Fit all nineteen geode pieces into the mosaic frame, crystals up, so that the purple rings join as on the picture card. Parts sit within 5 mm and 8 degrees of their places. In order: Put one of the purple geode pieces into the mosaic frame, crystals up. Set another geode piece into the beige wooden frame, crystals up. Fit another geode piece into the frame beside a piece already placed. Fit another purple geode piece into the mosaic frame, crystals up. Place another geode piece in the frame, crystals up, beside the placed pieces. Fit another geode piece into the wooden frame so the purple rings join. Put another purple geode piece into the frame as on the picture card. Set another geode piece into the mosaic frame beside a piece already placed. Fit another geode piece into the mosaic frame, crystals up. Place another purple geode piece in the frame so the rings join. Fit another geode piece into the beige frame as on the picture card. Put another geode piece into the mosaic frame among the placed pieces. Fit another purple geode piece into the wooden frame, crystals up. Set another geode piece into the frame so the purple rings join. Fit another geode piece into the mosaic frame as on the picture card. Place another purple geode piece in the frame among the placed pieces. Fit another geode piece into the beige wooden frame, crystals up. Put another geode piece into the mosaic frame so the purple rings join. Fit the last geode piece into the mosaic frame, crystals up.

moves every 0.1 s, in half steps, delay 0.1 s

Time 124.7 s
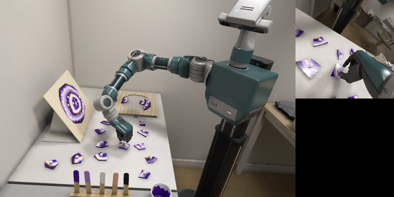C528 R487668451500600500597500477008t515530625i515563625m507543574r490540566l479539560e496584515

R503526499
R503520499t500505500i500496500
R503510499t500501500
R503504499t500503499i500496499l500500499
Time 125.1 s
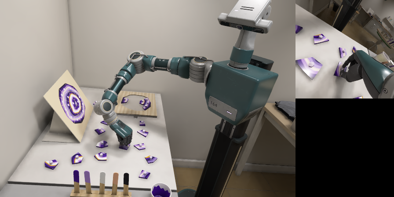C528 R487673451500600500597500476002t515535625i516560626m507543574r490540566l479539560e496586513

Rt501507497i502492497m500500498r500500497l500500498
R503502499t501511496i502489496m500500497l500500497
Rm500500497r500500497
R503498499t500511497m500500497r500500497l501501498
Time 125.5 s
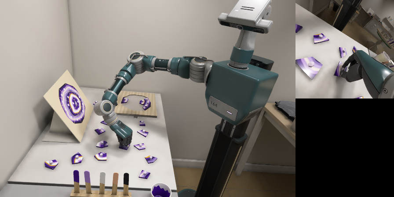C528 R487673451500600500597500476000t515536624i516559625m507543572r490540563l479540557e496586513

R502480501t501511497m500500497r500500497l501501498
R502458501m500500497l501501498
R504438505499504502500m500500497r500500497l500500498
R505432510499510502500
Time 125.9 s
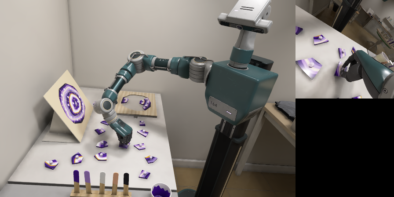C528 R487668451500600500597500476000t515536624i516559625m507543568r490540560l479541555e497583516

R509450527500524500500m500500497r500501497l500500498
R512474544500538500500
R515492562500552500500m500500497l500501498
R516496575500562500500
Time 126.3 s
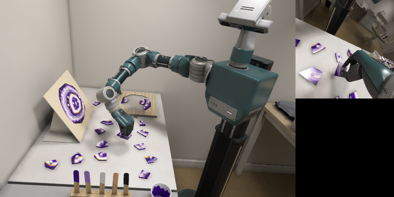C528 R488659458499600500590501457000t515536624i516559625m507544565r490541558l479541553e506579529

R519498581500568500500m500501498r499501499
R520500580500570500500
R520500580500570500500e600472569
R520500580500570500500r500502499e606474561
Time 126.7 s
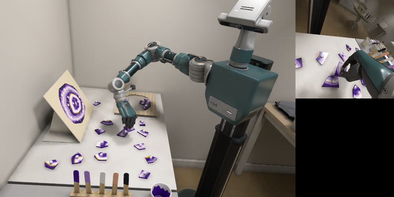C528 R491659472499600500564500423000t515536624i516559625m507544563r490542557l478541552e521575543

R519498581500570500500e608474550
R519498581500570500500e607472540
R519500581500570500500
R520500580500568500500
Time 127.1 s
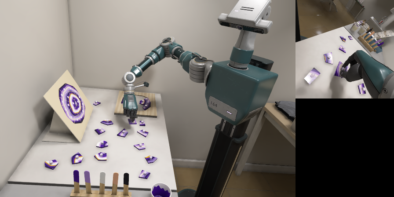C528 R495659492499600500511500401000t515536624i516559625m507545563r490543556l478541551e548568555

R520500580500568500500
R518500578500570500500
R518498578502570501500
R518500578502568501500
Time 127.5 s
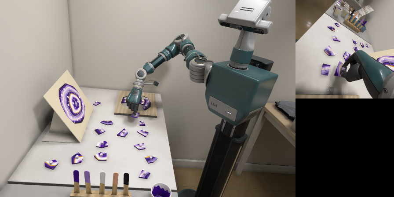C528 R499659506499600499467499406000t515536624i516559625m507545563r490543556l478541551e563563557

R518500578500568500500
R516500579500570500500
R516500579500570500500
R516500575500568500500
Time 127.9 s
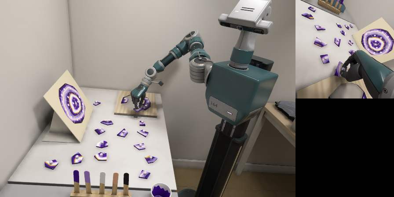C528 R502659524499600499425499433000t515536624i516559625m507545563r490543556l478541551e577556556

R516506567502560501500
R512514555502550501500
R507526538500534500500
R503534521501520498500
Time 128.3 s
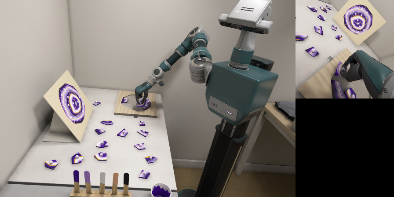C528 R506661540499600499403499475000t515536624i516559625m507545563r490543556l478541551e580551554

R500530507
R501522498
R500512496
hold
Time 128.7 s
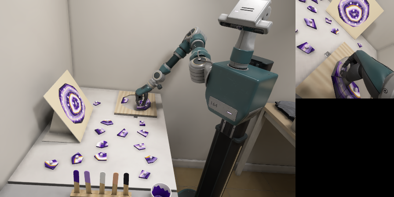C528 R506667541499600500402499480000t515536624i516559625m507545563r490543556l478541551e578553555

hold
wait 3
R496500495
hold
hold
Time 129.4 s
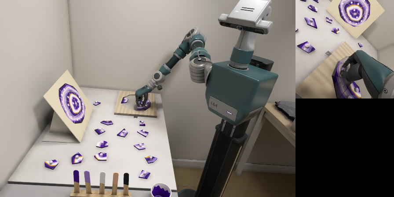C528 R506667541499600500402499480000t515536624i516559625m507545563r490543556l478541551e577553555

hold
R500500496500502500500
R499502497
R499504497499504502500
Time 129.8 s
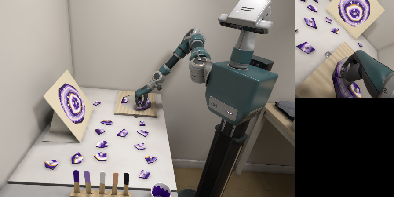C528 R506667541499600500402499481000t515536624i516559625m507545563r490543556l478541551e576553555

R501508498
R502510497
R500510496
R500508496
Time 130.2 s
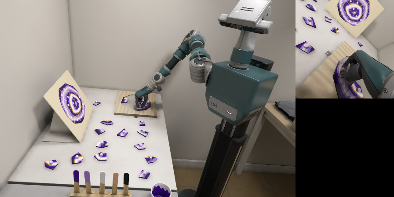C528 R506670541499600499402498482000t515536624i516559625m507545563r490543556l478541551e577555556

R502508494501498498500
R502506494
hold
R499500497
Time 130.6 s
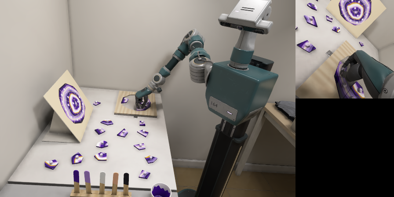C528 R506670541499600499402499482000t515536624i516559625m507545563r490543556l478541551e576556556

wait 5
R499498497t501506498i501494498
R499496497t500501500i500499500
Rt500499500i500501500
R501494498t500498500i500501500
Rt500498500i500502500
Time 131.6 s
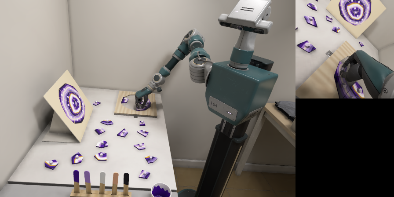C528 R506670541499600499402499482003t515535624i516560625m507545563r490543556l478541551e576555556

Rt500498500i500502500
Rt500498500
Rt500497500m500498503r500500503l500499503
R499498497i499501500m500499507r500497506
R499484497t500498500m500500505r500499504
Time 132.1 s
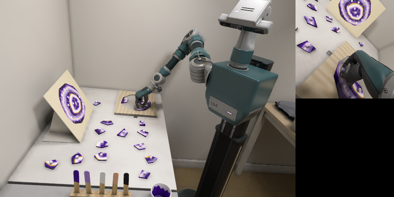C528 R506670541499600499402499482007t515531624i516562625m507543564r490543558l478541553e576555556

R499468494m499500504r500498506l501498503
R495454490500496500500m499500502r500499505l501498503
R490450479499490502500l501499503
R477464459498478503500m500500502
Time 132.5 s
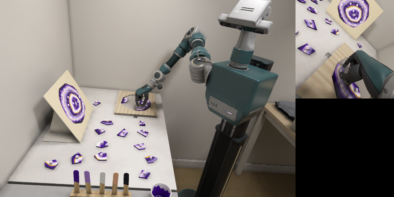C528 R506662540499600499402499480008t515530624i515563625m506543569r490540565l479539557e578549554

R461482435497464505500m500500502r500500501l500500502
R444494409497450505500m500500502
R435498394496442507500m500500502e446560518
R430498386495436508500m500500502e437568517
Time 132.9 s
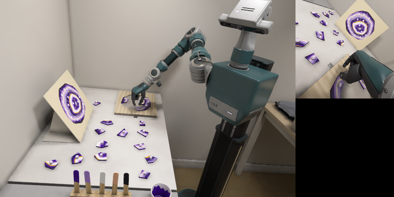C528 R498659528497600497409496458008t515530624i515563625m506543571r490540566l479539559e575553555

R430498384496436509500m500500502e424574511
R430498384498436511500m500501502e412572503
R429498385498436511500e402568494
R430498386497436512500e389560481
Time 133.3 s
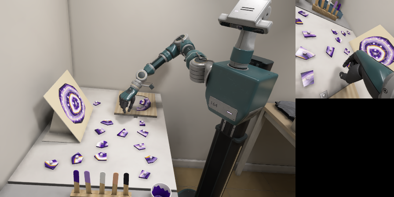C528 R482659501492599492443489418008t515530624i515563625m506543574r490540566l479539559e553569557

R432498385499436513500
R433498383500436514500
R434496384500436514500
R433496386500438514500
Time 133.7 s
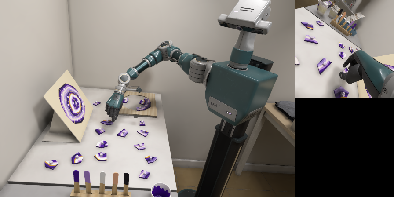C528 R467659477488598487488485402009t515530624i515563625m506544574r490540566l479539559e527577547

R433498386502438516500
R434500384502438516500
R436498385503438518500
R439500384503438518500
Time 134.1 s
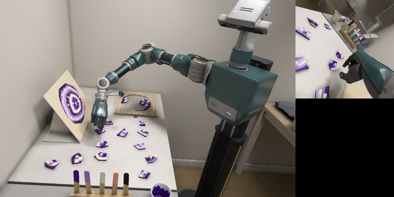C528 R452659453485597482534488407009t515530624i515563625m506544574r490540566l479539559e502578524

R439500387504440519500
R446506396504446517500
R454512413504454517500
R470522443502468511500
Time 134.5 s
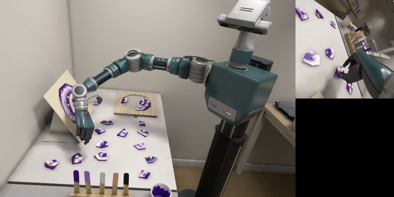C528 R439659431482596477570496429009t515530624i515563625m506544574r490540566l479539559e488583496

R485528469502482508500e489540436
R496526488
R501522498
hold
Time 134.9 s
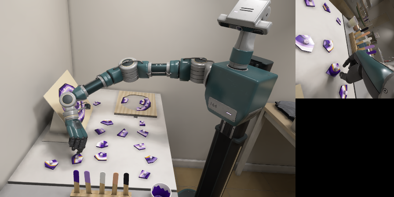C528 R435665424480595476578501438009t515530624i515563625m506544574r490540566l479539559e487589488

R503504499500500500500
R503498499
hold
hold
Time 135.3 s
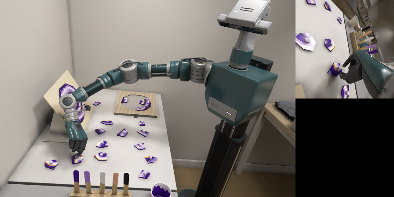C528 R435666424480595476578501438009t515530624i515563625m506544574r490540566l479539559e487590487

hold
R504496500
R506496502
hold
hold
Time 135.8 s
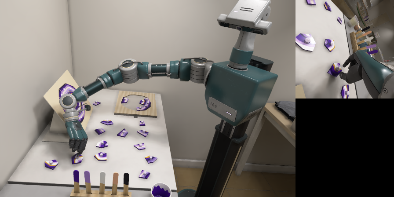C528 R435666425480595476578501438009t515530624i515563625m506544574r490540566l479539559e487589488

R504498500
hold
R504502500
R507512497
R507524497t500503500i500496500
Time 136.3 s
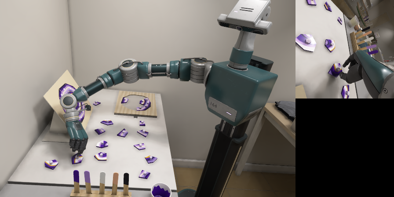C528 R436667425480595476578501438009t515530624i515563625m506544574r490540566l479539559e487590488

R507528497t500505500i500495500
R504526500
R503518499t500504500i501495500
R503510499t501500500i500499500
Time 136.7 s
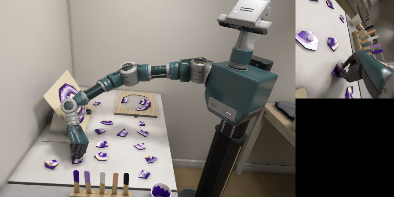C528 R436672425480595476578501438003t515534624i516559626m506544574r490540566l479539559e488593486

Rt501505498i501494498m500500499r500500499
R504502500t501510497i501491497m500500497r500500497l501501498
Rt501512496i502488496
Ri502489496m500500497r500500497l501501497
R503496502t502513496m500500497r500500497
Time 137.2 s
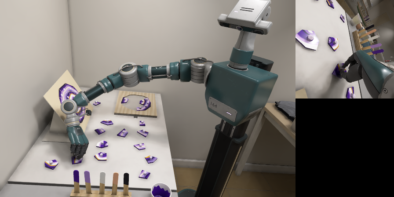C528 R436672424480595476578501438001t515534624i516557625m506544572r490540563l479539557e488593486

R503478502m500500497l500500498
R503454502m500500497r500500497l500500498
R505434503500504500500
R509432513502510501500m500500497r500501497l500501498e503458543
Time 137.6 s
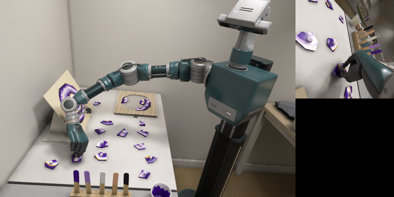C528 R436667425480595476578501437001t515535624i516557625m507544568r490540560l479540555e488589490

R518452528502524501500e515460569
R528476544500540500500m500500497r500501498l500501498e529472595
R536492562500556500500e541478610
R542496572500564500500m500500497r500501498l500501498e553474613
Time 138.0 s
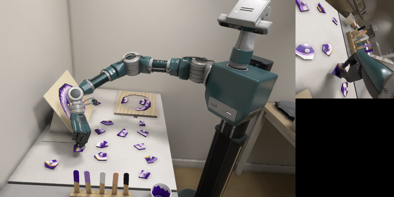C528 R440659432475595482563501422001t515535624i516557625m507544565r490541558l478541552e493582509

R545496574499568502500
R546498572499568502500
R544500569500564500500m500501499r499501499
R540500564498562499500
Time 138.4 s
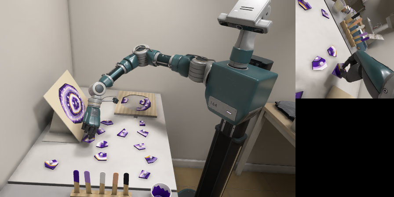C528 R448659448468595495519501402001t515535624i516557625m507544563r490542556l478542551e507577530

R536500562500560500500
R538500560500558500500
R536498559500556500500
R536498562500558500500e559504541
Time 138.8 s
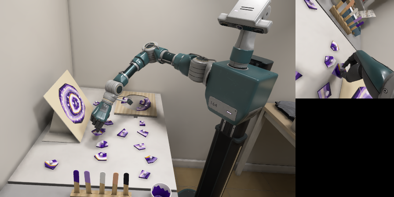C528 R456659461469595507477500403002t515535624i516558625m507545562r490542556l478542551e519576541

R535498563500560500500e560506536
R537498569499564502500e559508533
R537498572499568502500e560510532
R539500575502570501500e558514528
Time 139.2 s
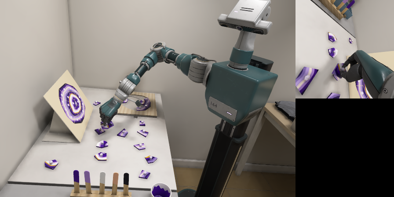C528 R464659476475595519438499422002t515535624i516558625m507545562r490542556l478542551e531578549

R541500574500570500500e553516522
R541500574500570500500e543504518
R542500575500570500500e531496511
R541500576500570500500e530496510
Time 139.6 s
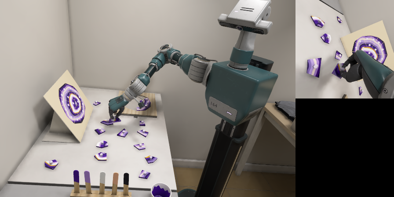C528 R473659492488595528408499461002t515535624i516558625m507545562r490542556l478542551e541579553

R539500575500570500500e526502507
R538500577501570498500e528508508
R540500578501570498500e529512507
R540500578501570498500e529512507
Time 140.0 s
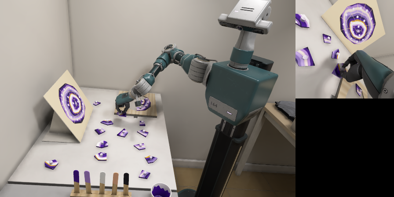C528 R480659506501596530400500505002t515535624i516558625m507545562r490542556l478542551e546580555

R541500576501570498500e527512506
R540498578501570498500e528514504
R540498578501570498500e530512505
R539498580503570499500e528514504
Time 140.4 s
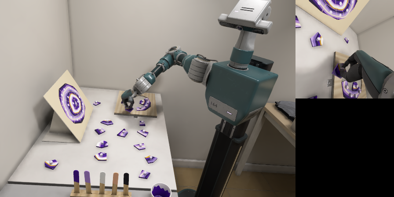C528 R490659524518595524419501558002t515535624i516558625m507545562r490542556l478542551e554584556

R541500581501568498500e529512502
R542500579501568498500e521492504
R541500576500568500500e508474503
R535506568501560498500e505478503
